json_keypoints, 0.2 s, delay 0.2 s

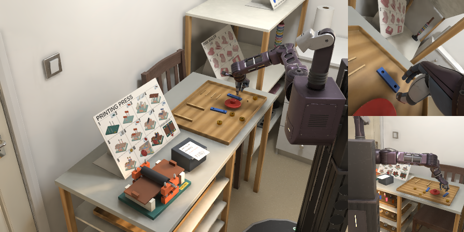R 232 -641 67, 1 0 -100, -47 -88 -1, 31, tips 13 17 104, 20 61 105, 5 61 105, -8 34 55, -18 33 50. Base. Camera 507 1280 1153, 4 -83 -55, -100 -5 0
{"arm": {"points": [230.8, -641.2, 187.1, 243.8, -618.2, 67.3, 219.6, -663.2, 66.9], "thumb": [12.8, 17.2, 104.3], "index": [19.8, 60.9, 105.4], "middle": [5.4, 61.0, 105.2], "ring": [-8.4, 33.7, 55.5], "little": [-18.0, 32.5, 50.1]}, "base": [0.0, 0.0, 0.000]}

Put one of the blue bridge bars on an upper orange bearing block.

{"arm": {"points": [225.1, -650.4, 172.5, 241.1, -630.2, 52.5, 210.0, -671.0, 52.5], "thumb": [12.9, 17.0, 104.3], "index": [19.8, 61.6, 105.1], "middle": [5.4, 60.7, 104.7], "ring": [-8.5, 33.8, 56.2], "little": [-17.7, 32.6, 50.7]}, "base": [0.1, 0.0, 0.000]}
